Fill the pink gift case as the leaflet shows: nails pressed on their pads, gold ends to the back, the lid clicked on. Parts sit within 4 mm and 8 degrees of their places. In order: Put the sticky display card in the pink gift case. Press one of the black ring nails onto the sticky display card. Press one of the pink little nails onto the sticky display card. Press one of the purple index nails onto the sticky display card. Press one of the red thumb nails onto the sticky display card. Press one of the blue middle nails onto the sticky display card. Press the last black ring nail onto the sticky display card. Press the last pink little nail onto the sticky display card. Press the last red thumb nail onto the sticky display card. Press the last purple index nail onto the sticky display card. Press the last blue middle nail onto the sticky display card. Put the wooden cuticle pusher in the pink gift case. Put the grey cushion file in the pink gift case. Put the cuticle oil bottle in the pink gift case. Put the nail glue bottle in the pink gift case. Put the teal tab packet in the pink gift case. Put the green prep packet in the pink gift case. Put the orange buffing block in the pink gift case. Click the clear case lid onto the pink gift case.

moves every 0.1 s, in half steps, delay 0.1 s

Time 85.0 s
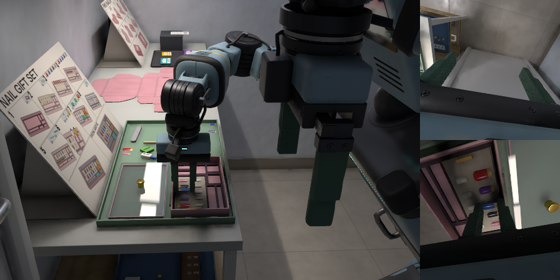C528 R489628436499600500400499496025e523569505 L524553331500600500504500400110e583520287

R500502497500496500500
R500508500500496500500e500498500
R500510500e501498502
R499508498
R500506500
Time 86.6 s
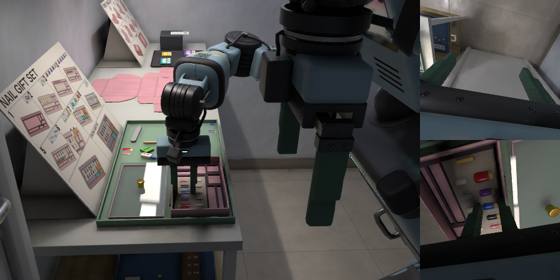C528 R489629436499600500400499492027e523569505 L524553331500600500504500400110e583521287

R500494500
hold
R501496502
R501498502
hold
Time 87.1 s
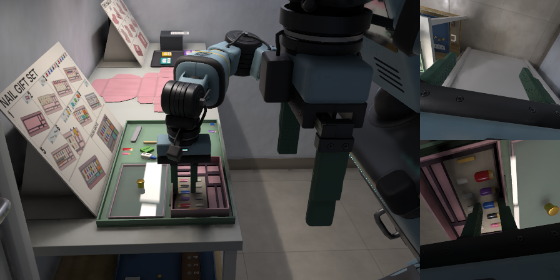C528 R489628436499600500400499492027e523569505 L524553331500600500504500400110e583521287

hold
R500500500500500500480
R498498501
R498500501
R500502500
R500504500
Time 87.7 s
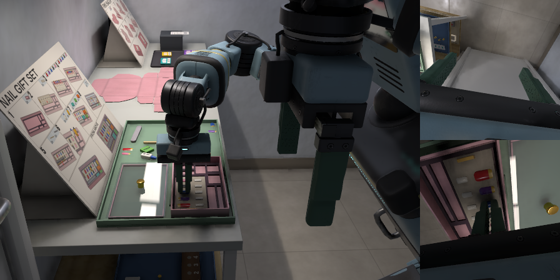C528 R489628436499600500400499492005e523569505 L524553331500600500504500400110e583521287

hold
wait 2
R502502499
hold
R500504500
R500504500
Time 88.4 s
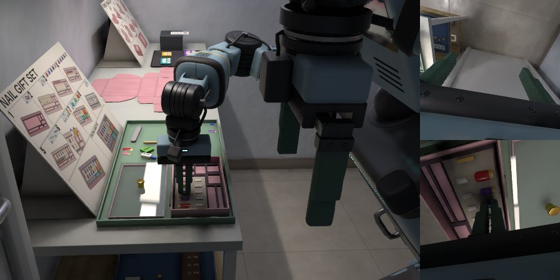C528 R489629436499600500400499492005e523569505 L524553331500600500504500400110e583521287

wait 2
R500498500
R500492500
R500486500
R500480503500498500500
R494474518500492500500
R488470539500482500500
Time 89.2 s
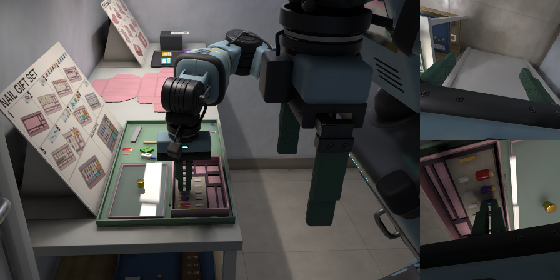C528 R489626436499600500400499492005e523568505 L524553331500600500504500400110e583521287

R477474572500466500500e531498542
R469482603502450499522e540504553
R462496622502440499500e542518556
R461510630500436500500e543526553
R463524626500438500500e542522546
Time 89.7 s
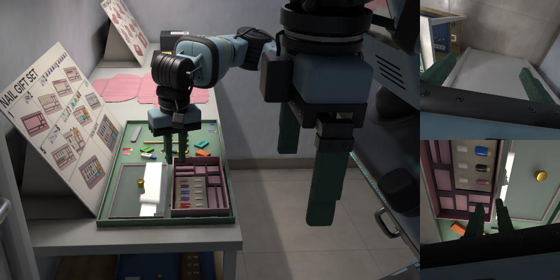C528 R482621458500600500410500456027e532569517 L524553331500600500504500400110e583520287

R467532612501444502500
R474528583501458502500
R483520551502474499500
R493510522503488500500
R500504506
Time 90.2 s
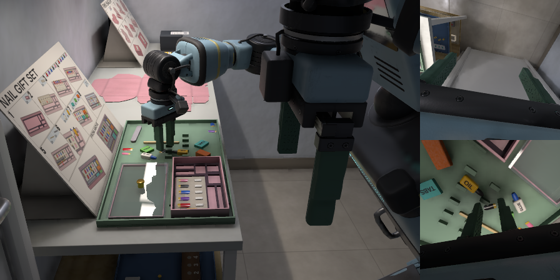C528 R474627485500600500438500422027e539575525 L524553331500600500504500400110e583520287

R500500500
hold
hold
R502502499
R503506497498502501500
R502512499
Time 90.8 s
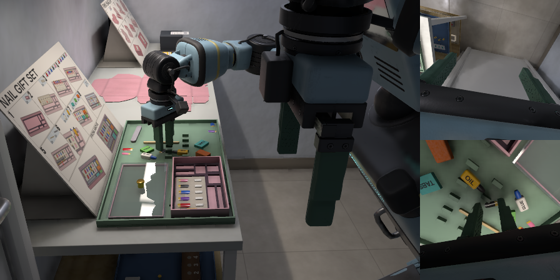C528 R474628485500600501439500421027e539575526 L524553331500600500504500400110e583520287

R499514498
hold
R502502499
hold
hold
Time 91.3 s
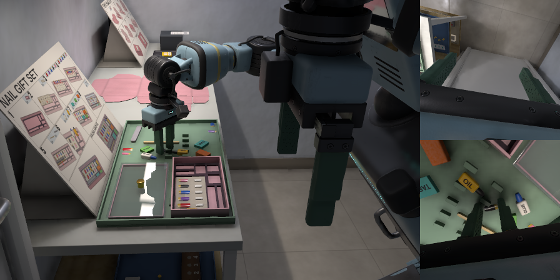C528 R474630485499600500438499421027e540576526 L524553331500600500504500400110e583520287

R498504501
R498508501
R500506500
hold
hold
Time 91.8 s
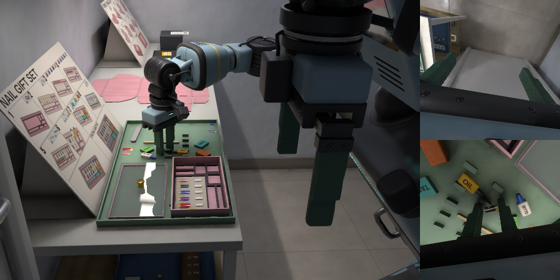C528 R474631485499600500438499421027e540577526 L524553331500600500504500400110e583520287

hold
R500502500500500500497
hold
R500502500500500500497
hold
R500502500500500500497
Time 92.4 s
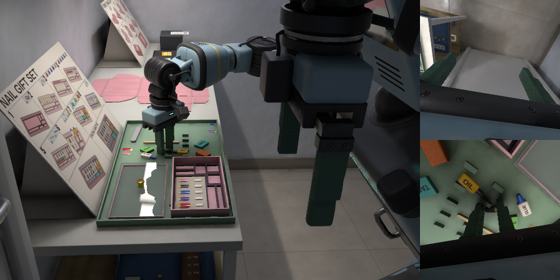C528 R474631485499600500438500421022e540577526 L524553331500600500504500400110e583520287

hold
hold
hold
R500502500500500500505
hold
R500502500
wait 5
R500502500500500500497
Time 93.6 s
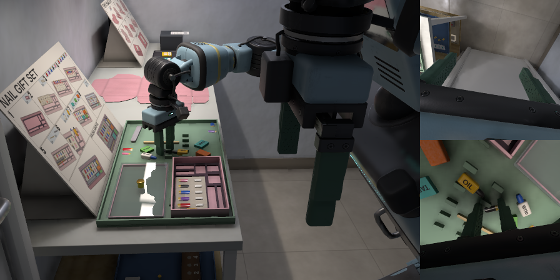C528 R474631485499600500438500421027e540577526 L524553331500600500504500400110e583520287

hold
R500502500500500500497
hold
R500502500500500500497
hold
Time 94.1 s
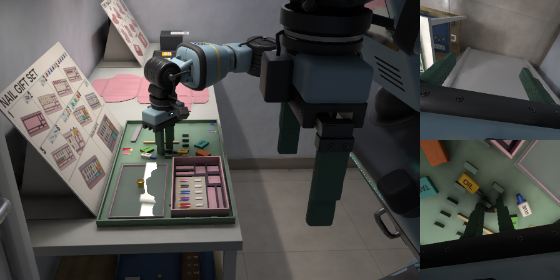C528 R474631485499600500438500421022e540577526 L524553331500600500504500400110e583520287

hold
R499502498500500500507
hold
hold
hold
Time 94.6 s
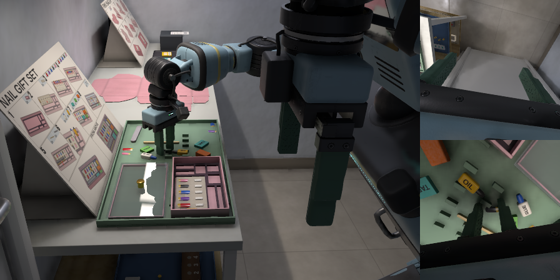C528 R474631485499600500438500421026e539577526 L524553331500600500504500400110e583520287

hold
hold
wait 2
R500502500500500500497
hold
R500502500500500500497
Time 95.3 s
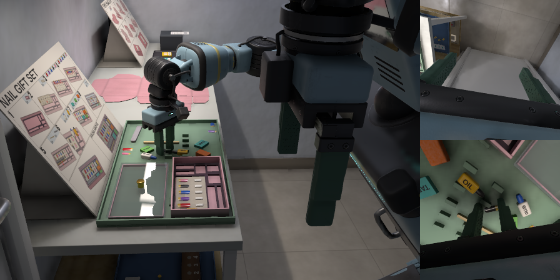C528 R474631485499600500438500421026e539577526 L524553331500600500504500400110e583520287

hold
R500502500500500500497
hold
hold
R500502500499500498506
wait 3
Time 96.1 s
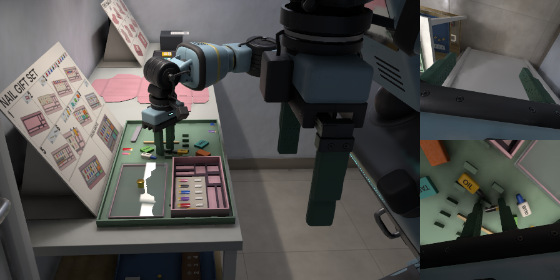C528 R474631485500600500438500421028e539577526 L524553331500600500504500400110e583520287

hold
R497500500
hold
R494500500
hold
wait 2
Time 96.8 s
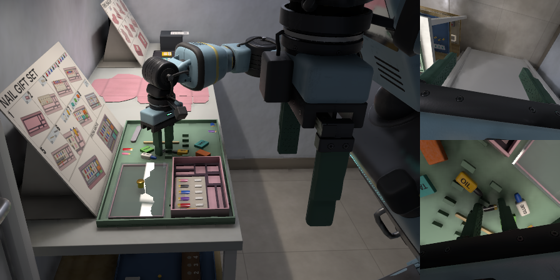C528 R473631485500600500438500421028e539577525 L524553331500600500504500400110e583520287

hold
R500502500501500502497
R500502500501500502496
hold
R498502501499500498497
hold
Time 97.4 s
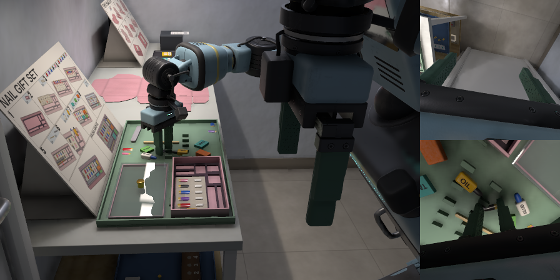C528 R473631485499600500438500421024e539577525 L524553331500600500504500400110e583520287

hold
R500502500500500500496
R500502500500500500509
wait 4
R500494500
R500484500
R500470500
R500462497500502500500
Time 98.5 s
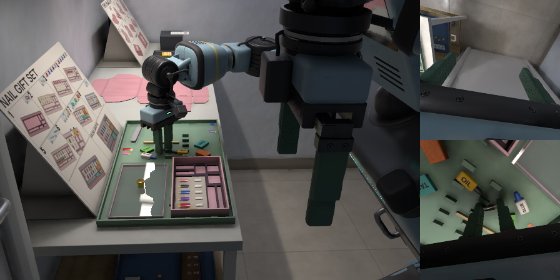C528 R473630485500600500438500421023e539576525 L524553331500600500504500400110e583520287

R508460485500510500500
R518466466500518500500
R535478436500534500500e495478491
R548490409500550500500
R557502391500560500500
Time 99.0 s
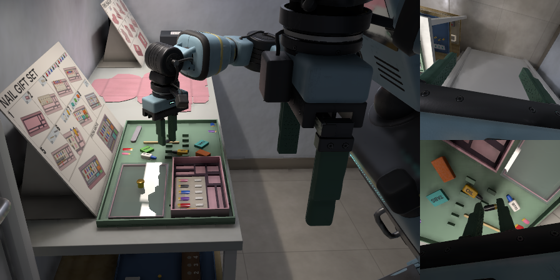C528 R478621477500600500427500432023e538572524 L524553331500600500504500400110e583520287

R562514384499564498500
R560526388499564498500e465490462
R553532399499558498500e464488457
R540528427497542500500
R525522455497526500500
